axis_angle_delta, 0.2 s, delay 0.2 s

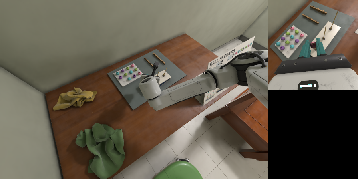R 793 -119 141, 57 -50 -65, -65 -76 1, 23. Base. Head -30 60. Camera 500 162 667, 43 -25 -87, -50 -87 0

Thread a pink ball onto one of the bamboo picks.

position: -0.1 0.0 -4.5; rotation: 0.89 0.20 0.41 0.1; gripper: 2.1
base: 0.0 0.0 0.0
